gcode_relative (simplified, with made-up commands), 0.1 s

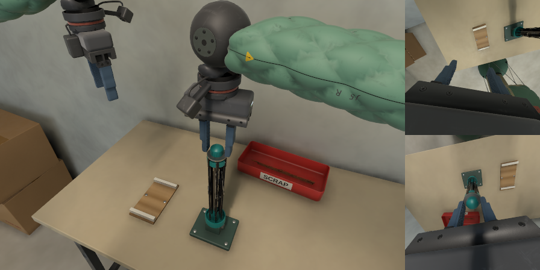R 602 60 1026, 0 0 -100, -25 97 0, 35. L 561 323 1101, 0 0 -100, -32 -95 0, 70. Camera 295 -122 1322, 65 46 -60, 57 -82 -2

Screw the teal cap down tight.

T1 G91 G1 X0.0 Y0.0 Z0.0 A0.0 B0.0 C11.2 S35.3
